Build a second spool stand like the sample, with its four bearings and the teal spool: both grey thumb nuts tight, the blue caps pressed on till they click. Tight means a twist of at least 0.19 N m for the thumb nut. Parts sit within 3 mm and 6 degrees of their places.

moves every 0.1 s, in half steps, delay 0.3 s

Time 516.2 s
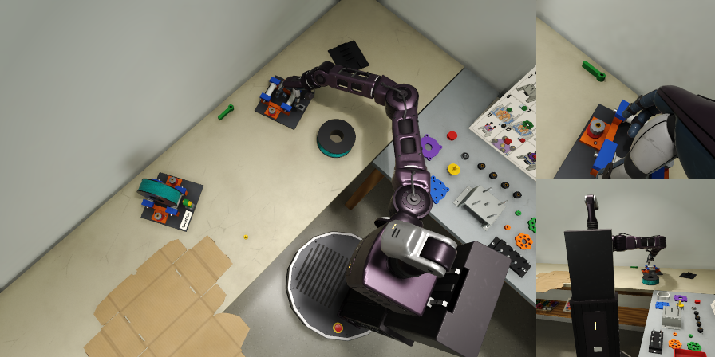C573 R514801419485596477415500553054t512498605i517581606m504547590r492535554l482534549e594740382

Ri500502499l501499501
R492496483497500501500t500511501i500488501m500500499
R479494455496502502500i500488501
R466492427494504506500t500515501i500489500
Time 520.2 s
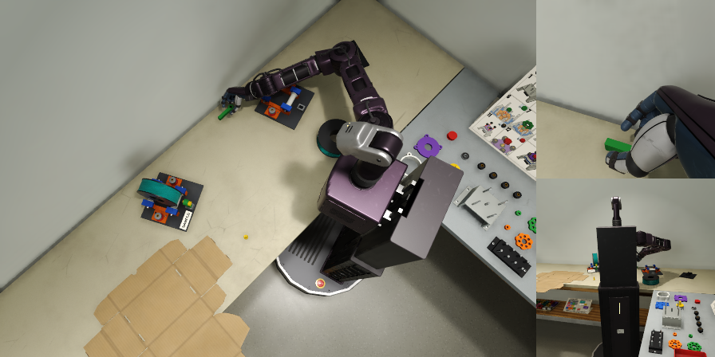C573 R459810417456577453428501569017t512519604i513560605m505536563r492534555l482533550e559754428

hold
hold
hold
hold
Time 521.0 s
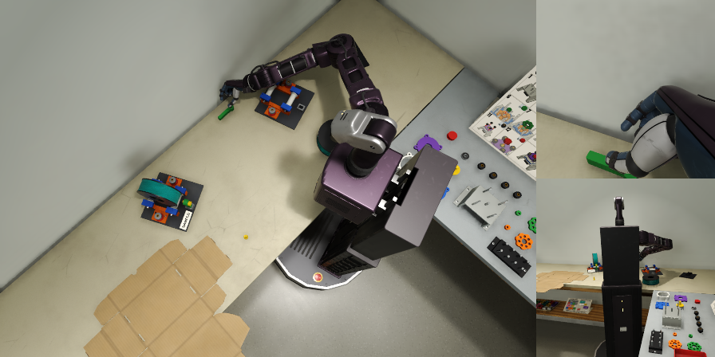C573 R457810422456577453428500569017t512519604i513560605m505536563r492534555l482533550e556754436

R501546498
R502536497
R501520498
hold
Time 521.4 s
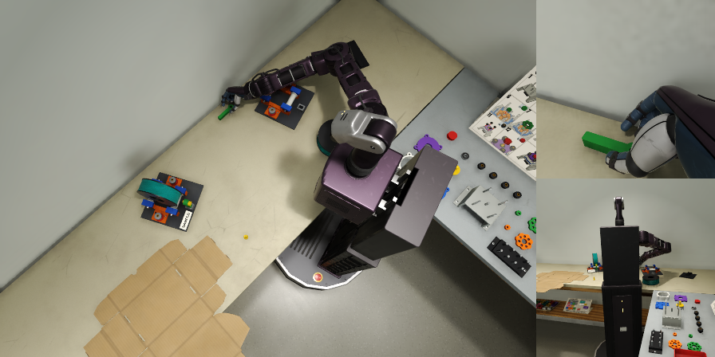C573 R458821421456577453428501569017t512519604i513560605m505536563r492534555l482533550e555761433

hold
Rt500505500i500496500
R499500497
Ri500496500
Rt499504500i500495500
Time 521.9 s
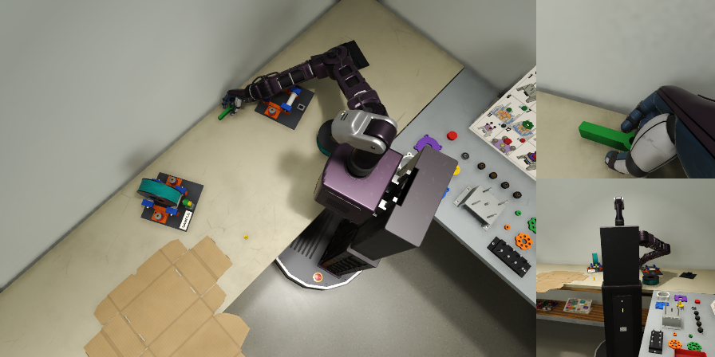C573 R458825421456577453428500569017t513519604i513560605m505536563r492534555l482533550e555764432

Rt499504500
Ri500495500
Rt499504500i500495500
Rt499504500i500495500
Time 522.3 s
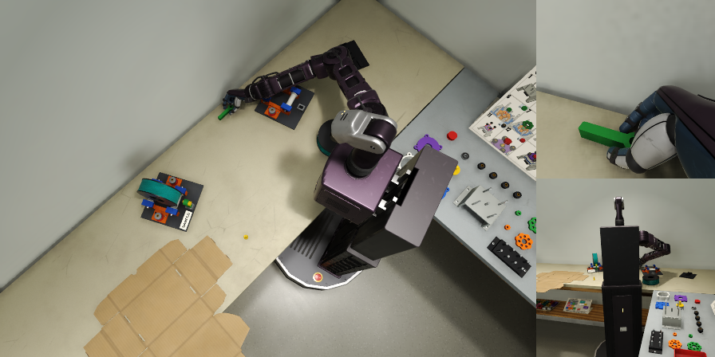C573 R458825421456577453428500569010t513523604i513556605m505536563r492534555l482533550e555764432

Rt500505500i501495500
Rt500505500i501494500
Rt500503499i501497499
Rt500507497i501492497m500500498r500500499l500500498
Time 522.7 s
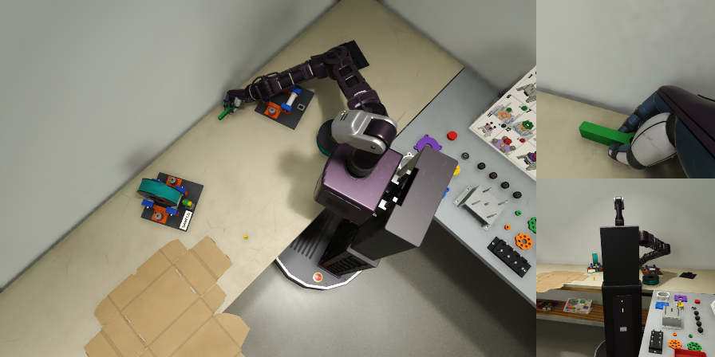C573 R458825421456577453428500569004t513527605i513550606m505536563r492534555l482533550e555764432

Rt500511495i502489495m500500497r500500497
Rt500508497i501493497l501500498
Rt499505499i500497499m500500497l501500498
Rm500500497r500500498
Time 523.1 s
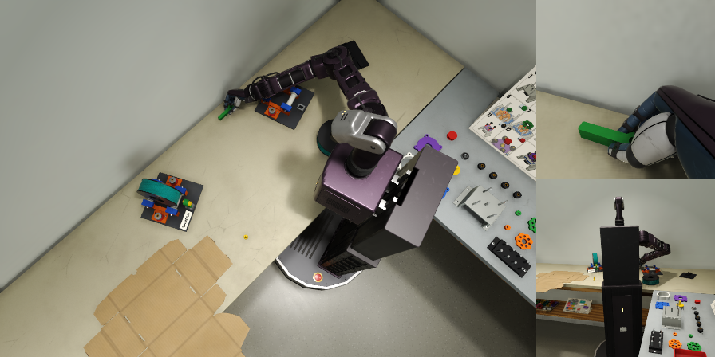C573 R458825421456577453428501569002t514528605i514548605m505536562r492534555l482533549e555764432

Rl500500498
Rm500500498r500501499
hold
hold
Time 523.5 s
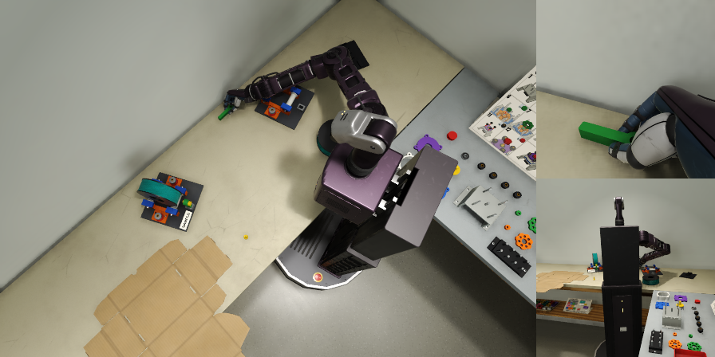C573 R458825421456577453428500569002t513528604i513549605m505537558r492534552l483533547e555764432

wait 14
R501468498
R504436498503498502500
R515418495512490503500
R529420493524482504500t501505498i501494498r500500499l500501500e534440525
R536430493528476504500t501506498i501493498m500500499l500501499e536442521
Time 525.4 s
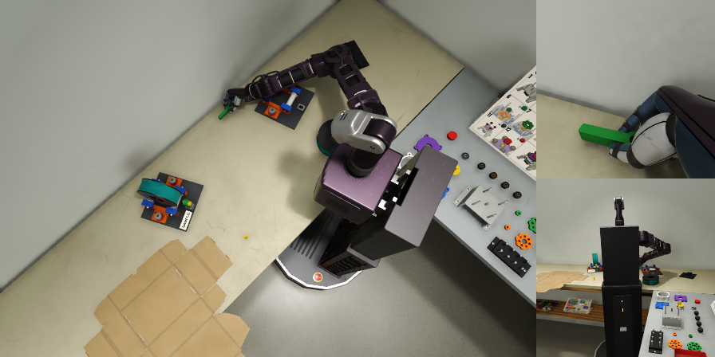C573 R458823421456577454428501569002t513528605i513549606m505537557r492534551l482533546e555763432

R538442494528476504500t501507498i501492497r500501498
R538448494528476504500t501509498i501491497m500500498l500501498
R536448493530474505500t501510497m500500498r499501498
R536450493530474505500i502491497m500500498r499501498
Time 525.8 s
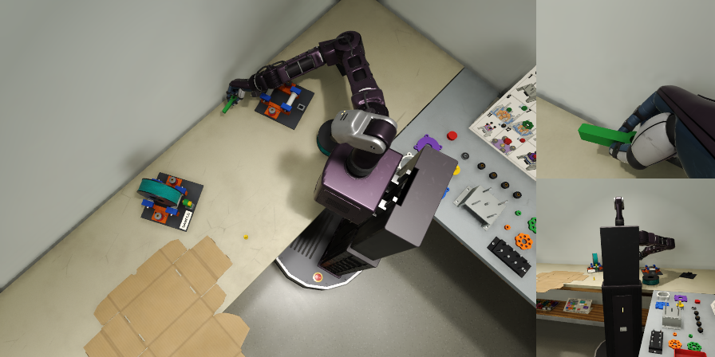C573 R464806421459583461420487558002t513528604i513549605m505537556r492534550l482534546e562752437

R536450493528476504500m500501498l500501499
R538450494529476503500t501508497i501492497
R539450492531476504500t501509497i501490496r500500499
R537450491530476505500t502508498i501491497
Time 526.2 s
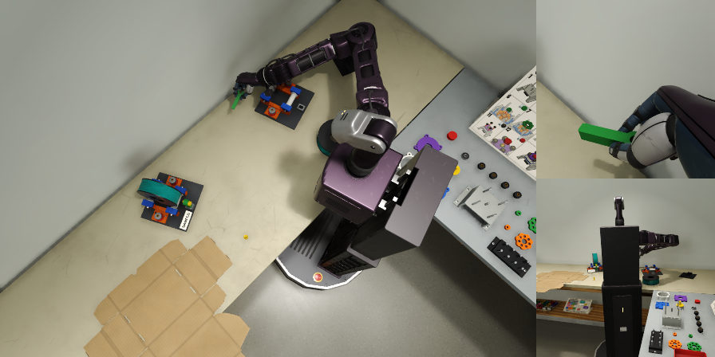C573 R472796420461588473412474539002t513529604i514549605m505537554r491536548l482535544e570745439

R536450493528476504500t502510497
R536452493528474504500i502491497
R536454493528474504500t501509497i501491497
R538462494529476503500t501510497i501490496m500500499
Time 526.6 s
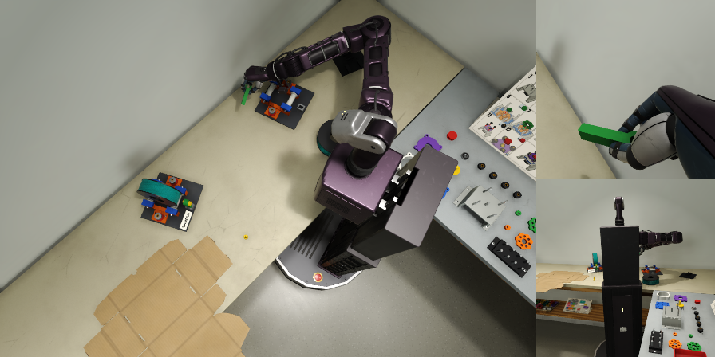C573 R480785420462591486408464517002t513528604i513548605m505538553r491536547l482535543e579738439

R540472493531476504500
R542488494530476505500t501508498i502492497
R541504496528476504500t501507498i501493498
R544520498529476503500t500504499i500496499m500500501r500500501
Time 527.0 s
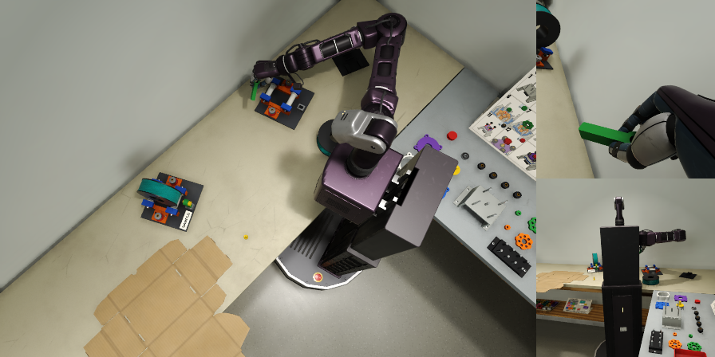C573 R487777419461592499408461493002t514529604i513548605m505538553r491536547l482535543e588733437

R546532499531474504500i500496499m500499503l501499501
R546540499530474505500r500499502l501499502
R547542498531476504500m500499503r500499502
R547542498531476504500
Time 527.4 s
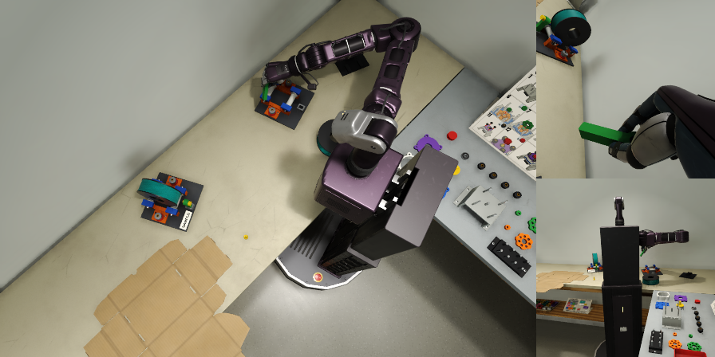C573 R497778420457589511413462469003t514528604i513549605m505538553r491536548l482535543e598734434

R547542498531476504500
R546542499531476504500e537504477
R546542499529476503500e535510475
R547542502531474504500
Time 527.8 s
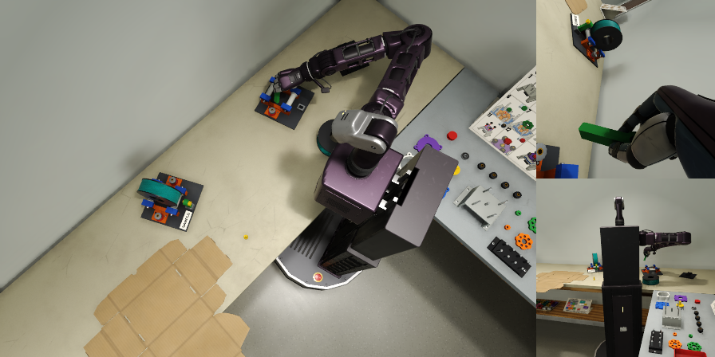C573 R507787420450584522422468446002t514528604i513549605m505537556r491535550l482534545e607736430

R548540500531474504500
R546540499530474505500
R544538498528476504500
R539534499527478503500
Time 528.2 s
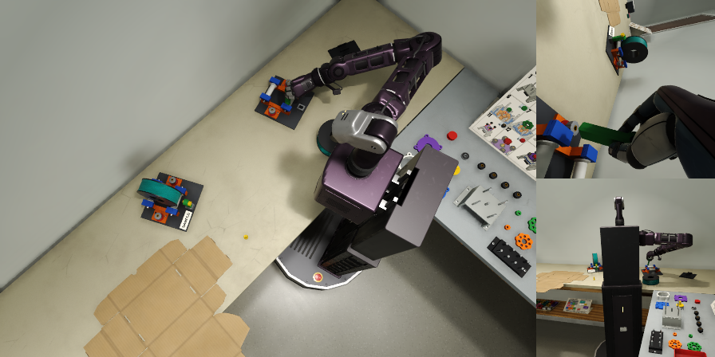C573 R517795421444577530433479428002t514528604i513549605m505537556r491535550l482534545e615738425

R536532500525480502500
R529528500519484503500
R523522501515488503500
R512512500509492501500
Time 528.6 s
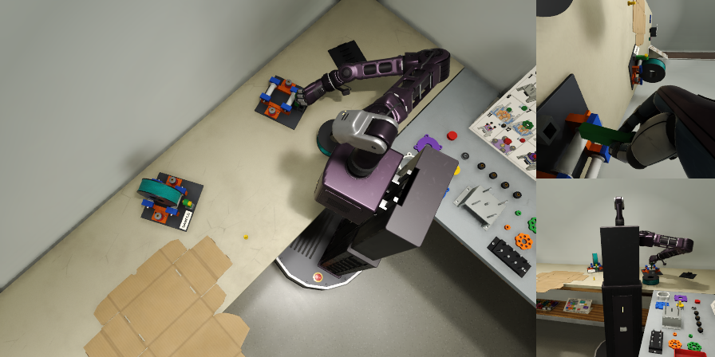C573 R526802422436568535446493416002t514528604i513549605m505537556r491535550l482534545e623745417

R503504499
R498500499501500498500
hold
hold
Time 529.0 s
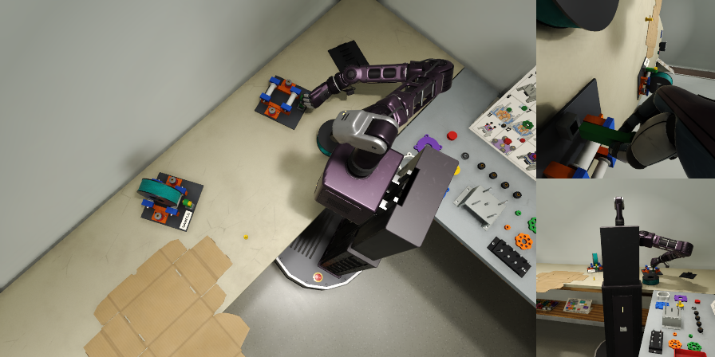C573 R530806422432564536454500411002t514528604i513549605m505537556r491535550l482534545e627751411

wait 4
R496500499
hold
R498500499
hold
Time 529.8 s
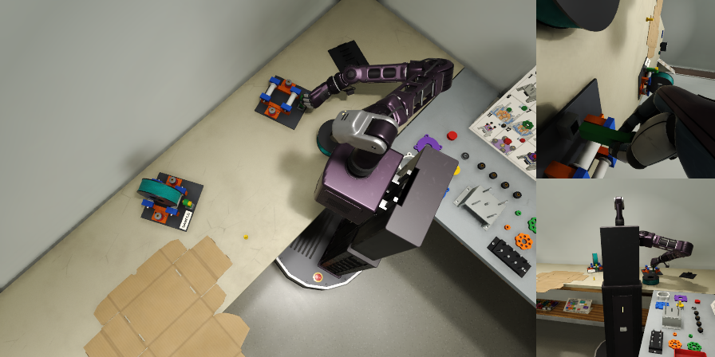C573 R530806422432564536453500412002t514528604i513549605m505537556r491535550l482534545e627750411

hold
R493502503495498489500
R488502504489498481500e466460547
R484504506485498476500e455450557
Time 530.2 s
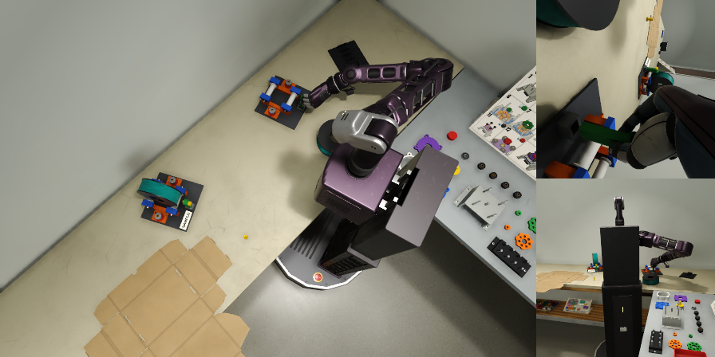C573 R530806422432564536453500412002t514528604i513549605m505537556r491535550l482534545e627750411

R485504505485498476500e455456550
R488502504489498481500e461470537
R492502502491498485500
R494500501
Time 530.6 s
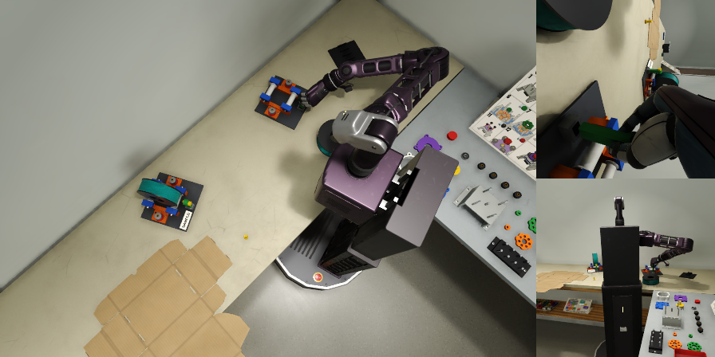C573 R528807423439573531454499411002t514528604i513549605m505537556r491535550l482534545e621744419

hold
hold
hold
R499500497
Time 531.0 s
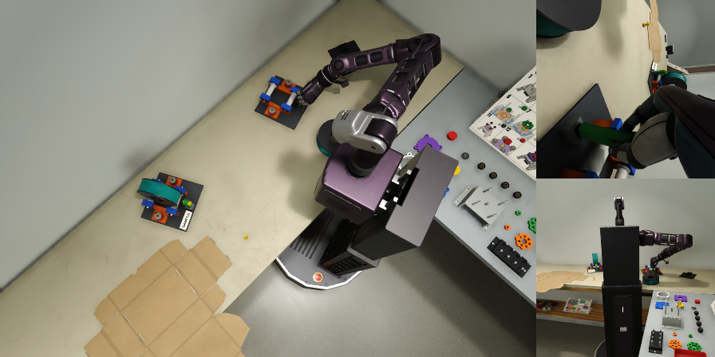C573 R527808423448582524455498411002t514528604i513549605m505537556r491535550l482534545e615739425

R499504497
R498506499
R498506499e493492507
hold
R497502498
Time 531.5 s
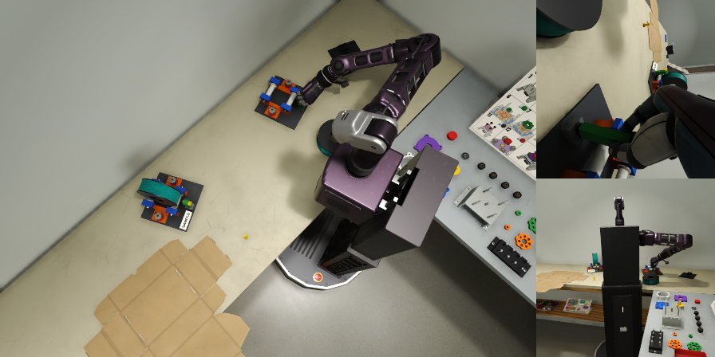C573 R527808423448581525455498411002t514528604i513549605m505537556r491535550l482534545e615739425

hold
R496500499
Re495496504
R498500499501500503500
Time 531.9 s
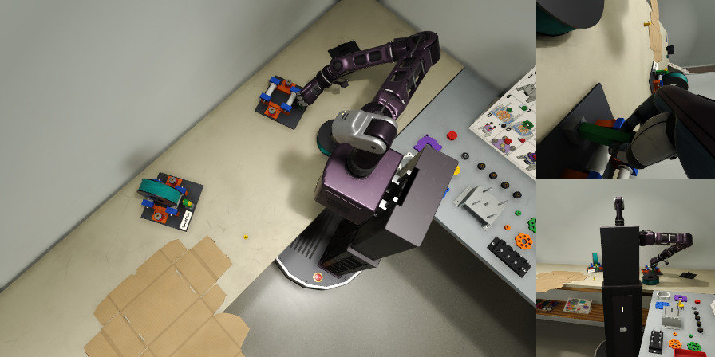C573 R527809423447581525455498411002t514528604i513549605m505537556r491535550l482534545e614738426

R502500497504500508500
R506500494509500515500
R508500491511500519500
R510502492510500521500
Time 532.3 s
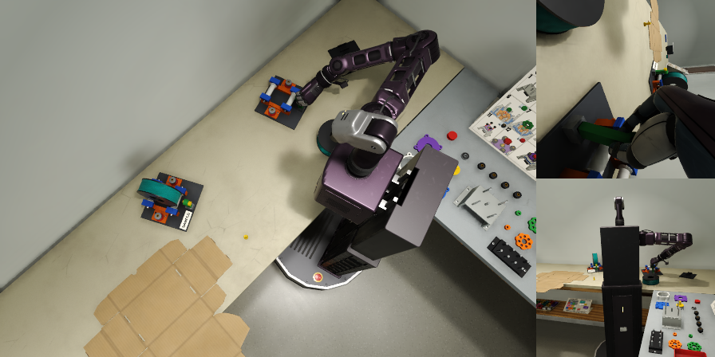C573 R526809424446581525455498411002t514528604i513549605m505537556r491535550l482534545e613738426

R509504494511500519500
R508504496509500515500
R503504495505500511500
R501506496
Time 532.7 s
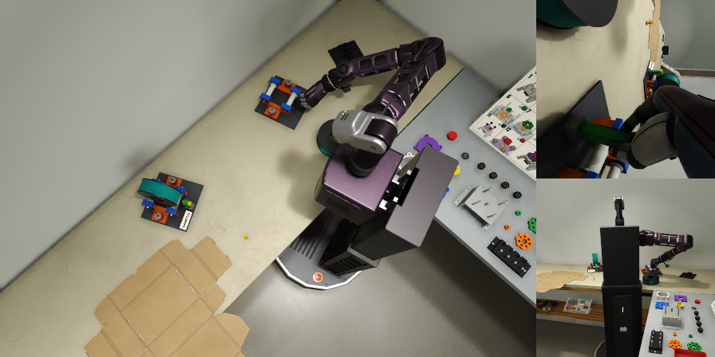C573 R528809423437572530455498410002t514528604i513549605m505537556r491535550l482534545e618740422

R499508497
R501510498e499500502
R501512498e492494509
R499512497e488486514
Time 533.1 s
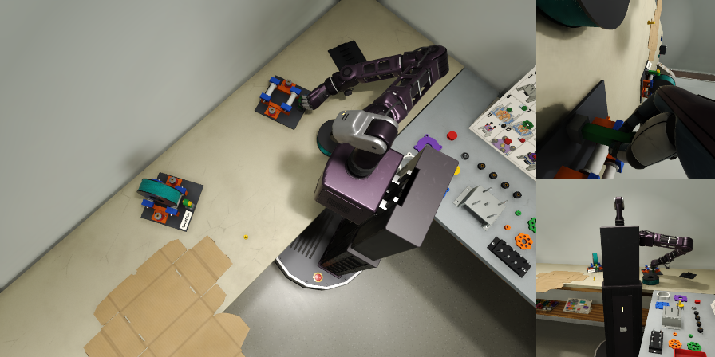C573 R529810422432565533455498410002t513528604i513549605m505537556r491535550l482534545e622744418

R498510499e490488512
Re493494507
hold
Rt502505499i501494498
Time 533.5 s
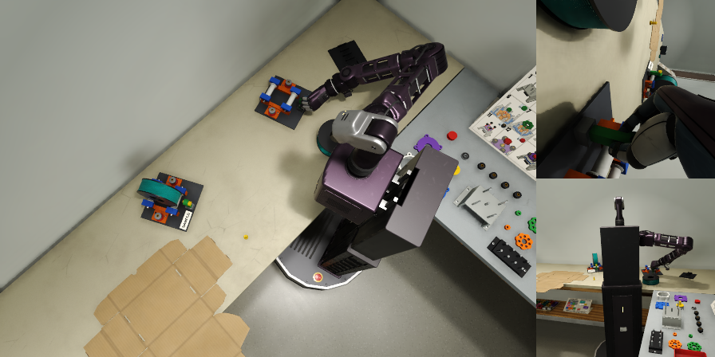C573 R529813422432565533455498410002t513528604i513549605m505537556r491535550l482534545e620743420

Rt502506498i501493497
Rt502507498i501492497m500501499r500500499l500500499
Rt501503499i501497499
Rt499500500i500501500m500499500r500500501l500500501
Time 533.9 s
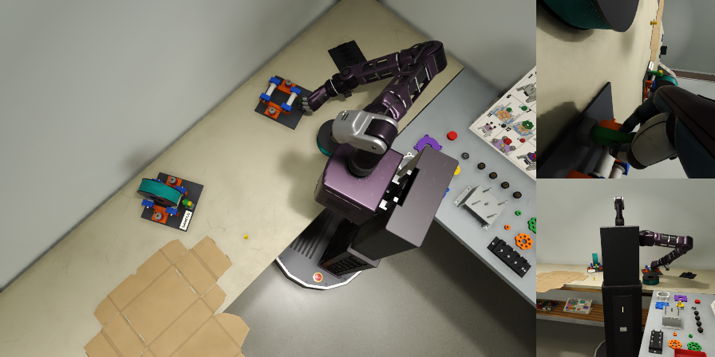C573 R529813422432565533455498410002t513528604i513549605m505537556r491535550l482534545e619742421

Rt500497500i500503500m500499501r500500501l500500501
Rt500496500i499505500
Rt500492500i499509500m500500502r500500501l500500501
Rt500494500i499507500m500501503r500500502
Rt500497500m500501503l500500501
Ri500501500m500501503l500500501
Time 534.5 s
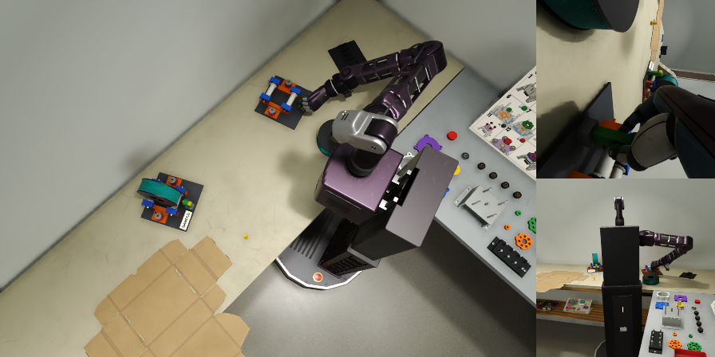C573 R529813422432566533455498410006t513526604i513551605m505536556r492535550l482534546e619742421

R505490496r500500502l500500501
R517474489m500500502l500500501
R518454488l500500501e537480469
R510438492r500500502l500500501e534478470
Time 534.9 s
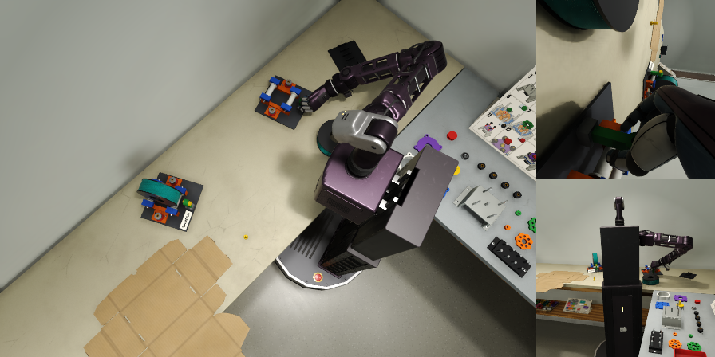C573 R529813422432566533456498410015t513521604i512558605m506537559r492535552l481534547e619742421

R501448498m500500501
R498474499
Rr500499501l501499502
hold
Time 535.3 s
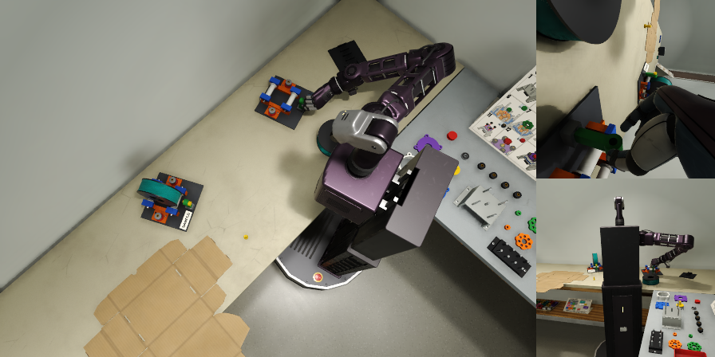C573 R532805420432565533455499411014t513521604i513559605m506537561r492535554l481534548e625739416

Rl501500501
R492496497499500497500t500498500i500501500l500499500
R475482491495500489500
R454468482492500480500
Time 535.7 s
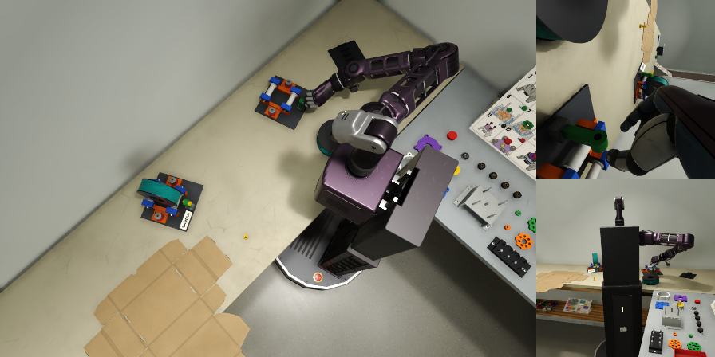C573 R532802421432566533455498410014t513521604i513558605m506537562r492534555l482534549e626737415

R438456471489498473500
R428450467485498471500
R424446467482500469500
R423444468483502467500
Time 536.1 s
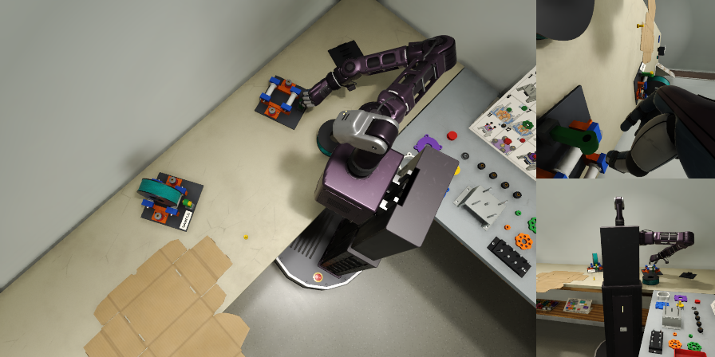C573 R528798419437571531456499410017t513519604i513559605m506537562r492534556l482532550e621732420

R421444467484502466500
R419444466484502466500
R419444466484500466500
R422446465484500466500e369504528
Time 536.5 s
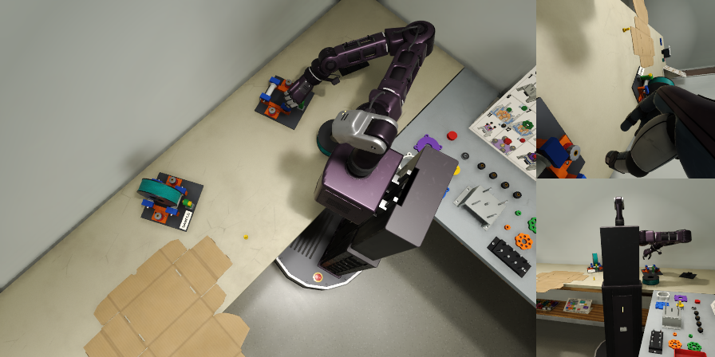C573 R516790413451585522457499410017t513519604i513559605m506537562r492534556l482532550e605733431

R427452462484500466500e368498516
R431460459484500466500e372492505
R440480449484500466500
R450498441484500466500
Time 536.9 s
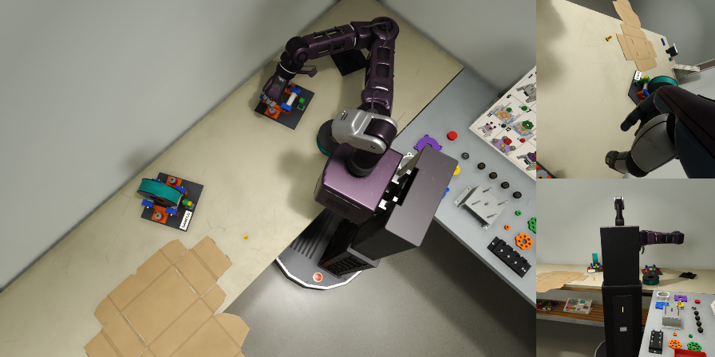C573 R498777405477597511456499410017t513519604i513559605m506537562r492534556l482532550e580738439

R463522433483500467500
R475542426483500467500
R482556419483500467500
R484562415483500467500
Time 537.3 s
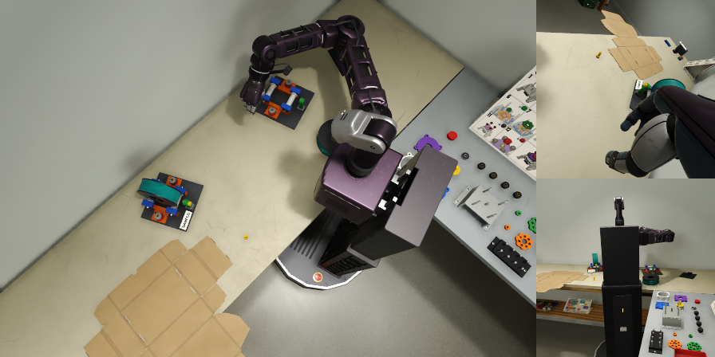C573 R486773395502600499457500410017t513519604i513559605m506537562r492534556l482532550e555738438

R485566414484500466500
R484566415486498467500e430540457
R485566414485498468500
R487566415485500468500
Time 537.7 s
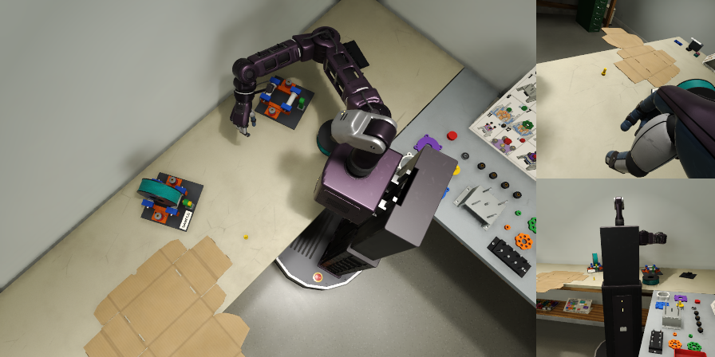C573 R483781381523597489457500410017t513519604i513559605m506537562r492534556l482532550e539745433

R487564417485500468500
R488560420485500468500e448542437
R490556428486500474500e453530440
R489546440490502479500
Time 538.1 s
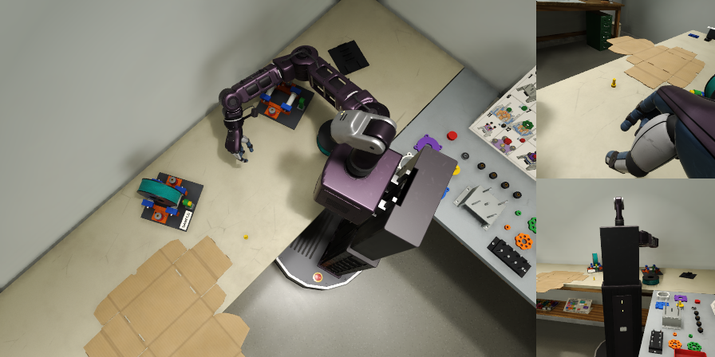C573 R480795363546586479458500409017t513519604i513559605m506537562r492534556l482532550e525754422

R495530463494502487500
R498510484
hold
R501498498
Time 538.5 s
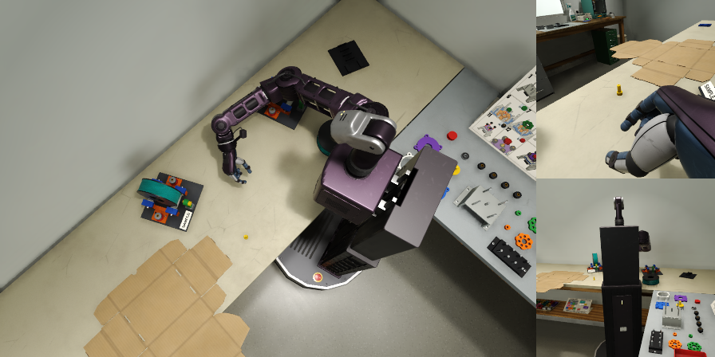C573 R478807347564571471458500409017t513519604i513559605m506537562r492534556l482532550e515762410

hold
B499503500
B494513500
B487527500
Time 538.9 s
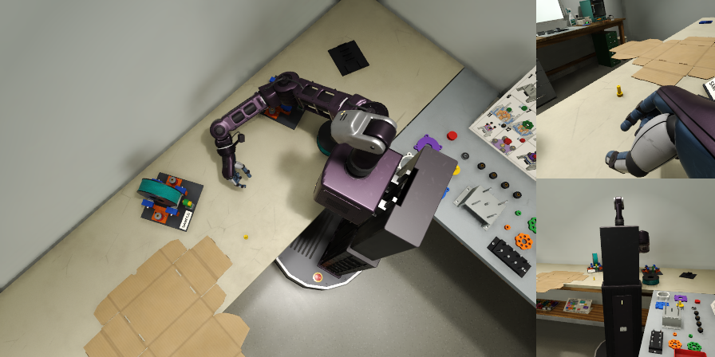C573 R478809344566568469458500409017t513519604i513559605m506537562r492534556l482532550e514764408

B482539500
B478547500
B477550500
B478548500
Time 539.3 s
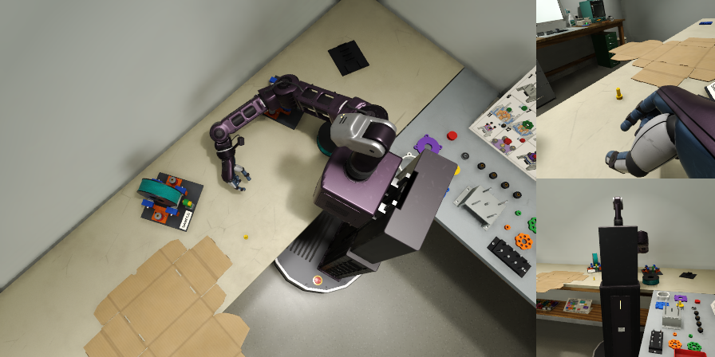C573 R477809339566568469457500410017t513519604i513559605m506537562r492534556l482532550e514764402

B482539500
B488526501
B494512501
hold
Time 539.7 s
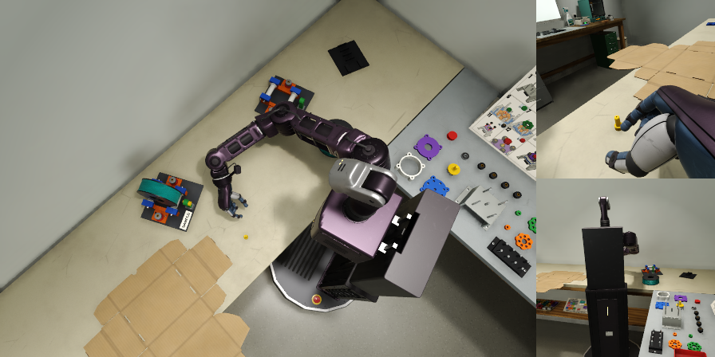C573 R475809315566569469458500409017t513519604i513559605m506537562r492534556l482532550e512764379

hold
hold
hold
hold
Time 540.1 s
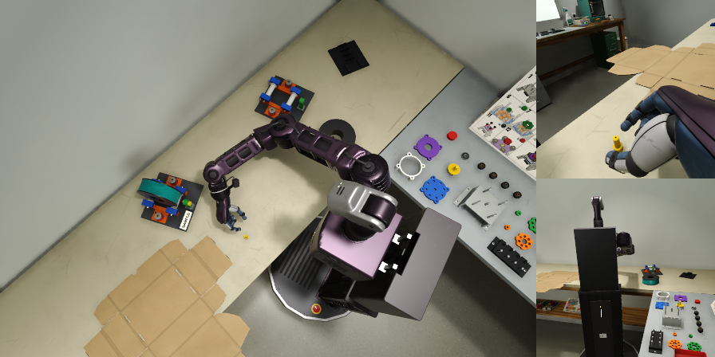C573 R475809307566568469458500409017t513519604i513559605m506537562r492534556l482532550e511764371

hold
hold
R506512473
R511528447
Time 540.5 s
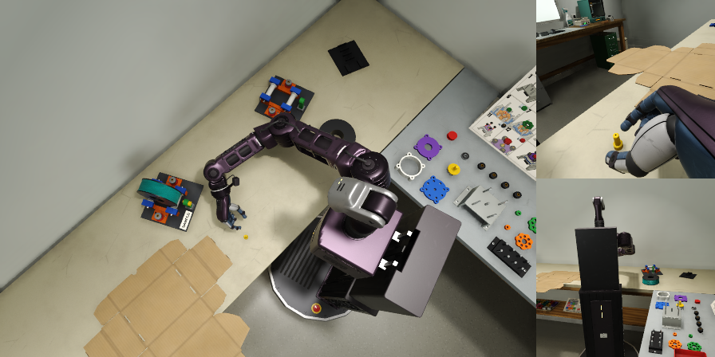C573 R475809308566568469458500409017t513519604i513559605m506537562r492534556l482532550e511764372

R510542444
R508550459
R504550479
R503544492
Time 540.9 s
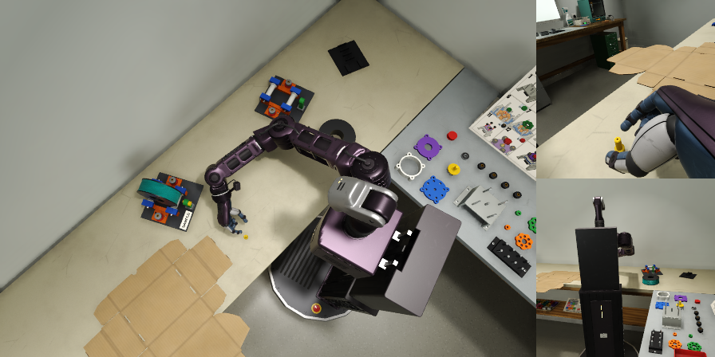C573 R476812303566568469458500409017t513519604i513559605m506537562r492534556l482532550e510766369

R501526498500500500500
R501508498
hold
hold
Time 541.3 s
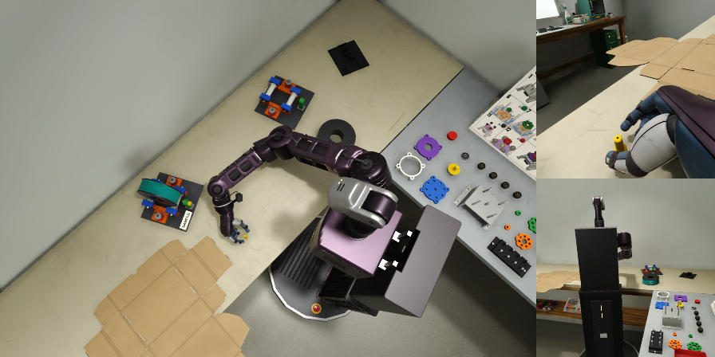C573 R477822298566568469458500409017t513519604i513559605m506537562r492534556l482532550e510772364

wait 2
R501500498
hold
R504500498
hold
R501500498
hold
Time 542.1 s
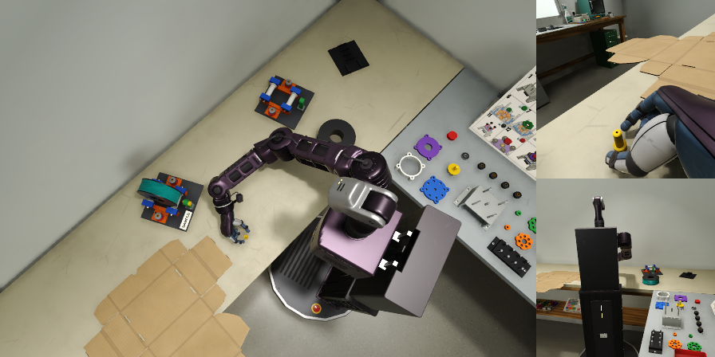C573 R477823298566568469458500409017t513519604i513559605m506537562r492534556l482532550e510772363

Rt500505500i500496500
hold
Rt500505500i500496500
Rt500504500i500496500
Rt500504500i500496500
